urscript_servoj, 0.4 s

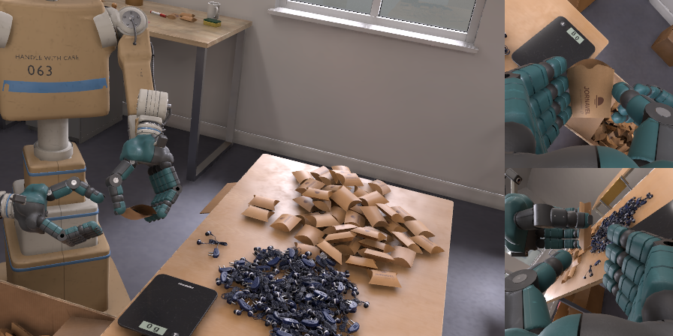R joints 28 9 71 97 -61 56, 661 -14 179, 41 91 0, 59 -27 -76, 50, tips 0 -40 180, 43 36 184, 14 36 184, -14 36 184, -43 36 184. L joints 42 3 92 13 -90 108, 713 90 210, 59 -26 -77, -7 -96 27, 64, tips 0 49 180, 43 -41 183, 14 -41 183, -14 -41 183, -43 -41 183. Torso joints 488. Camera 1932 -291 948, -79 44 -43, 43 90 12
servoj([0.4800, 0.1526, 1.2346, 1.6852, -1.0594, 0.9768]) # right
rq_move(173) # right
set_thumb([0.000, -0.040, 0.180]) # right
set_index([0.043, 0.036, 0.184]) # right
set_middle([0.014, 0.036, 0.184]) # right
set_ring([-0.014, 0.036, 0.184]) # right
set_little([-0.043, 0.036, 0.184]) # right
servoj([0.7363, 0.0453, 1.5977, 0.2341, -1.5714, 1.8831]) # left
rq_move(151) # left
set_thumb([0.000, 0.049, 0.180]) # left
set_index([0.043, -0.041, 0.183]) # left
set_middle([0.014, -0.041, 0.183]) # left
set_ring([-0.014, -0.041, 0.183]) # left
set_little([-0.043, -0.041, 0.183]) # left
set_torso([0.488])

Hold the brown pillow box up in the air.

servoj([0.5461, 0.0844, 1.1660, 1.6298, -1.0237, 0.9687]) # right
rq_move(189) # right
set_thumb([0.000, -0.035, 0.180]) # right
set_index([0.043, 0.031, 0.184]) # right
set_middle([0.014, 0.031, 0.184]) # right
set_ring([-0.014, 0.031, 0.184]) # right
set_little([-0.043, 0.031, 0.184]) # right
rq_move(174) # left
set_thumb([0.000, 0.045, 0.180]) # left
set_index([0.043, -0.040, 0.183]) # left
set_middle([0.014, -0.040, 0.183]) # left
set_ring([-0.014, -0.040, 0.183]) # left
set_little([-0.043, -0.040, 0.183]) # left
